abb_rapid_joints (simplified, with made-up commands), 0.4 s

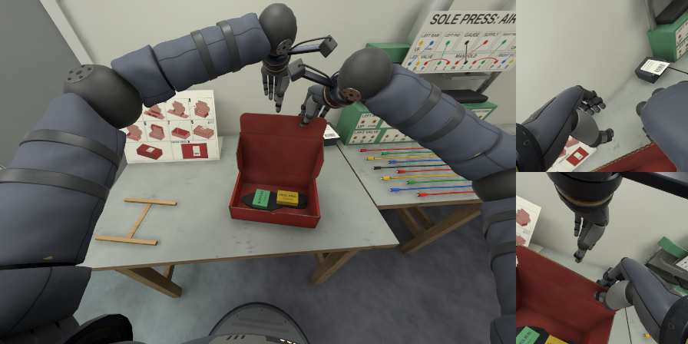R joints 88 34 -64 109 52 -88 71, 585 -77 294, 21 20 -96, 98 -3 21, 0, tips 16 37 124, 25 50 126, 4 51 123, -12 50 121, -27 51 109. L joints 107 13 -85 74 66 -81 61, 654 -4 315, 10 0 -100, -99 3 -10, 43, tips 15 -18 124, 21 -76 125, 4 -76 125, -12 -77 122, -27 -79 110. Torso joints 632. Base. Head 6 46. Camera 130 8 545, 69 7 -72, 10 -99 0
T_ROB_R: MoveAbsJ [87.8,34.3,-64.4,109.0,52.2,-87.5,71.1], v10, fine, tool0;
T_ROB_R: g_MoveTo 0.0;
T_ROB_R: Set_thumb [16.1,37.3,124.4];
T_ROB_R: Set_index [24.9,49.6,125.5];
T_ROB_R: Set_middle [3.7,50.8,123.0];
T_ROB_R: Set_ring [-12.1,50.0,121.3];
T_ROB_R: Set_little [-27.0,50.9,109.2];
T_ROB_L: MoveAbsJ [106.7,12.6,-85.1,74.5,66.4,-81.4,61.1], v10, fine, tool0;
T_ROB_L: g_MoveTo 43.1;
T_ROB_L: Set_thumb [15.3,-17.7,124.3];
T_ROB_L: Set_index [21.0,-76.0,125.1];
T_ROB_L: Set_middle [4.2,-75.6,124.9];
T_ROB_L: Set_ring [-12.3,-76.8,122.0];
T_ROB_L: Set_little [-27.1,-78.6,109.6];
Set_torso [631.9];
Set_base [0.0,0.0,0.0];
Set_head [5.7,45.9];

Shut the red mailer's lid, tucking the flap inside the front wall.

T_ROB_R: MoveAbsJ [84.5,38.5,-68.7,121.5,33.7,-83.5,78.8], v150, fine, tool0;
T_ROB_R: Set_thumb [18.2,66.3,111.3];
T_ROB_R: Set_index [18.9,34.3,118.8];
T_ROB_R: Set_middle [4.0,48.4,121.8];
T_ROB_R: Set_ring [-12.1,48.1,120.4];
T_ROB_R: Set_little [-27.4,49.3,108.9];
T_ROB_L: MoveAbsJ [106.5,13.0,-83.3,75.9,72.0,-86.8,60.8], v100, fine, tool0;
T_ROB_L: g_MoveTo 43.3;
T_ROB_L: Set_thumb [15.9,-17.5,124.3];
T_ROB_L: Set_index [21.0,-76.4,125.0];
T_ROB_L: Set_middle [4.2,-75.5,124.9];
T_ROB_L: Set_ring [-12.3,-77.4,122.0];
T_ROB_L: Set_little [-27.1,-79.3,109.6];
